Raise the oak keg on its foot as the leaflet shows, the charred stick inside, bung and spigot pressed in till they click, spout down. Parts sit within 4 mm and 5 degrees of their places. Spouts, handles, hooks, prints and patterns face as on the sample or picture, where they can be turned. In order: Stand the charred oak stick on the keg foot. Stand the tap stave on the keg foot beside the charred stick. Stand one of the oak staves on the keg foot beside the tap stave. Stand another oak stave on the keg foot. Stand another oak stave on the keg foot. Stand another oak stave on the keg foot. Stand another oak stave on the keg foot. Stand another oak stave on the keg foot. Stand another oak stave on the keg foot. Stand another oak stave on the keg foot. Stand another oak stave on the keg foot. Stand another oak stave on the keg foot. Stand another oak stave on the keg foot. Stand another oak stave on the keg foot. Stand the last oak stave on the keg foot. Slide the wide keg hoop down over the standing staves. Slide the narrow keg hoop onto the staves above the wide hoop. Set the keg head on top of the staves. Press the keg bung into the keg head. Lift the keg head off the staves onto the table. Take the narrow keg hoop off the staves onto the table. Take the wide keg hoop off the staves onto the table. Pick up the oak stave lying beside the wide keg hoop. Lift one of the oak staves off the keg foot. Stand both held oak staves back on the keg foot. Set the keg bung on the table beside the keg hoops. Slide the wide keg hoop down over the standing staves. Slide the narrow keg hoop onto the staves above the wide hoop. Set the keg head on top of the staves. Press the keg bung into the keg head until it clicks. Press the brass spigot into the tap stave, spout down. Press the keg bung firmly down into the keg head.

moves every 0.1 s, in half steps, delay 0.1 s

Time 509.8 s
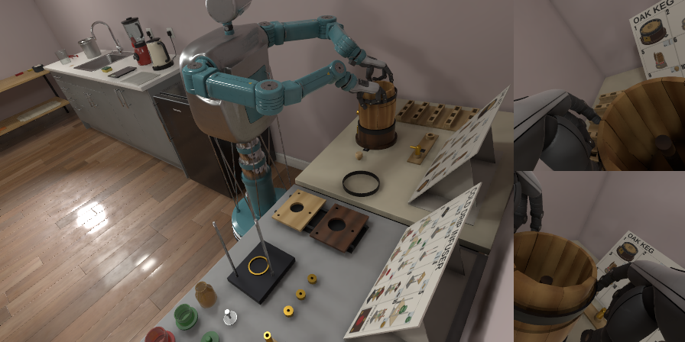C537 R585647523520596519594486470026t511523625i528595625m506533587e490601481 L603645558511598486401512500021t500473622i519406625m505467587e565596638

R499496503 L498502505
R498496496 L498502510
R499498489i504496500 L498502514
R500498482i504496500 L498502519
R499498480i503497500 L500500522
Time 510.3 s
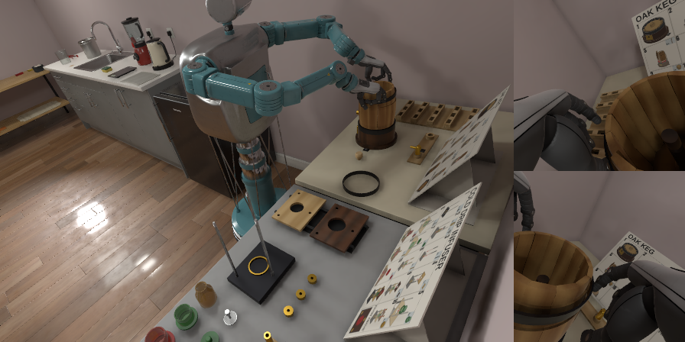C537 R585647521520596521595486472023t511523625i533589625m506533587e489601479 L602646562512598486401512500022t510473623i519406625m505467587e564596642

R500498482i503497500 L501500520
R500498487 L500500513
R500500491 L499500507
hold
R500500500
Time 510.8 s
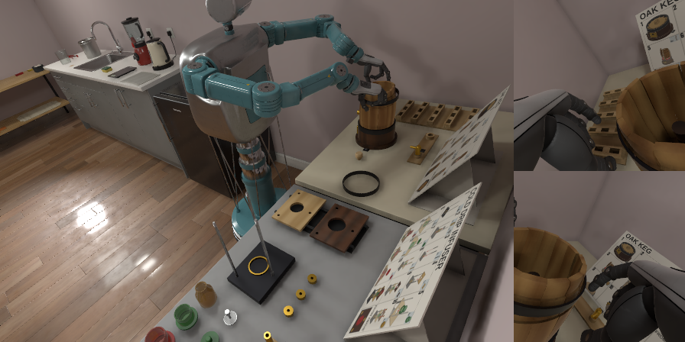C537 R585647518520596521595486473022t511523625i536586625m506533587e488600478 L602645565512598485401512500022t511474624i519406625m505467587e563596645

hold
Rt504495500i492493501m499512520 Lt504511501i504516500m500488519
R502500499t504489500i490494501m501546538 L503502501500504500500t504517501i505510500m501456537
R502498499501502502500t503485500i490501501m502551535 L504502500499508503500t503518501i504505500m499448535
R503496501500504504500i494505500 L509500500499514503500m499462519
R505496502500506504500m499518504 L512496496497518504500m503480504
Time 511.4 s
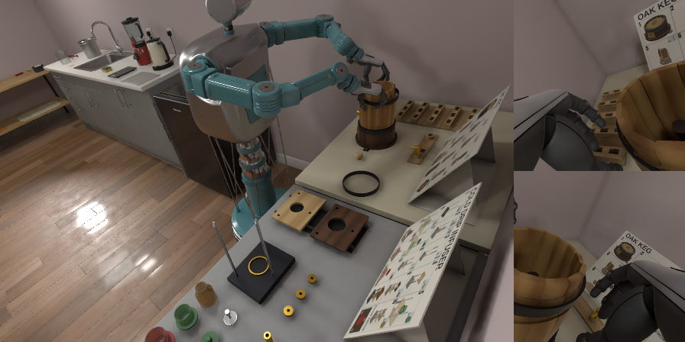C537 R585646518519596521595487472053t515512625i526583626m507576624e489600478 L603646565510598485401511503054t515490625i524415625m504425624e562596646

R505496502500506504500m499506500 L513496496498522505500
R506496504501506506500 L514496493498524505500
R506496504499506507500 L514496493498526505500
R506496504499504507500 L515496495498526505500
R504496504499504507500 L515496495498526505500
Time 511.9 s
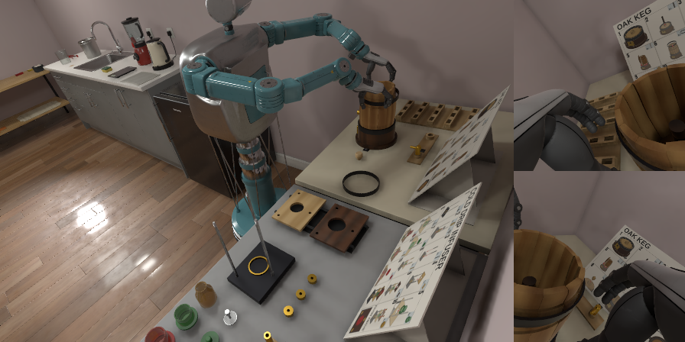C537 R586645518515597520594492467064t515507625i524587626m506587625e491598482 L606645563502598482403506524064t515493625i524414626m507414625e561594649

R505496502501506506500 L514496493498524505500e501486502
R506494504500506504500 L514496493498524505500e502488499
R506494504500506504500 L513498496498524505500
R504496504501504506500 L513498494498524505500
R504496503501504506500 L513496494500522504500
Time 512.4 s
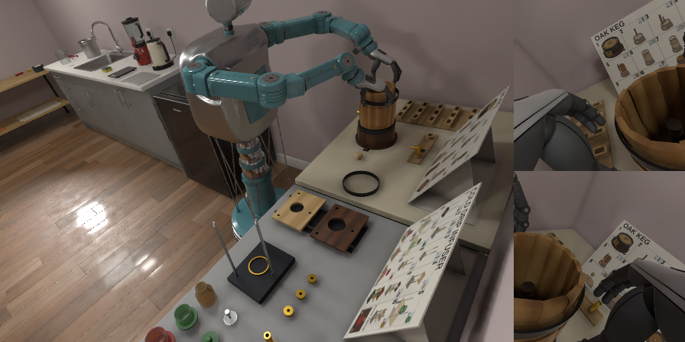C537 R588644519511597520593497462064t515507625i524587626m506587625e494596486 L610644562493598481411502546064t515493625i524414626m507414625e562593648

R504498500500504504500 L511496495499518503500
R504498503 L505498497499510503500
L502500499501504502500
L500500500500502500500
hold
